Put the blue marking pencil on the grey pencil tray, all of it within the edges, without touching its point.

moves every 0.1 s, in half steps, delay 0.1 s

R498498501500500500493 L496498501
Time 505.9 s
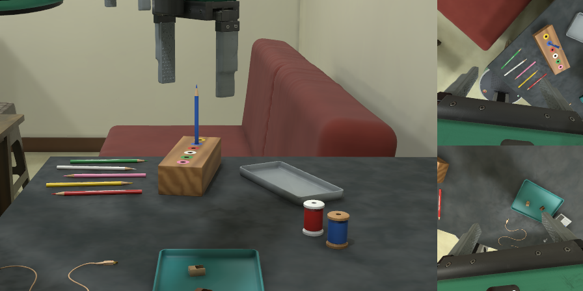C514 R490538469500600500559500419110e461496381 L458522584500600500559500420110e381485633

R496502514503496497500
R495506537511492495492
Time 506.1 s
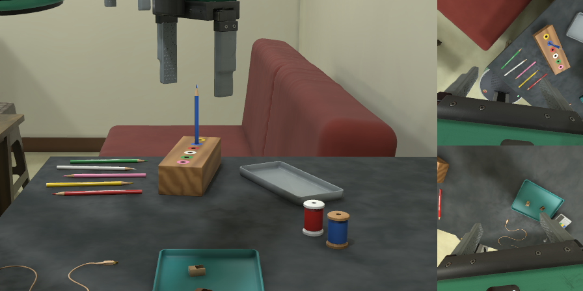C514 R490538469500600500560500420103e461496381 L458522584500600500559500420110e381485633

R495512560518486490500
R495518579521482487493
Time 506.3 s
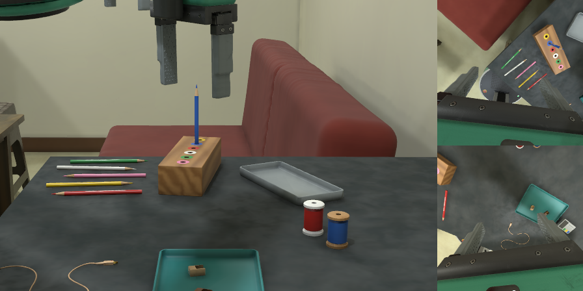C514 R490540474502600506563503422095e462497382 L458522584500600500559500420110e381485633

R494522590523480487500
R493522592525478486492
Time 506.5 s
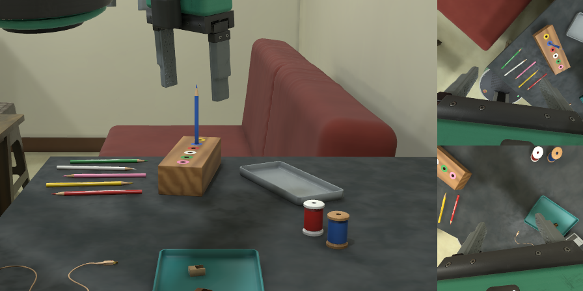C514 R490542483506599514569506427088e465499385 L458522584500600500559500420110e381485633

R494522590527478485500
R494522590527480485493 L498498499
